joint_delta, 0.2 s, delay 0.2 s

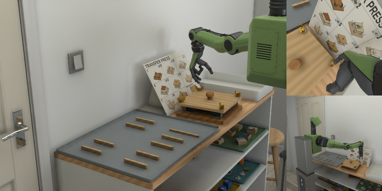R joints 67 16 28 -94 -39, 620 -366 152, -54 -34 -77, 73 26 -63, 45, tips 15 8 124, 21 96 125, 6 40 64, -13 93 122. Torso joints 781. Base. Camera -665 1392 766, 67 -67 -31, -72 -70 -2

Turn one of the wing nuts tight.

R477491489503556501t500500500i501500501m500500500r500500500 B500500500
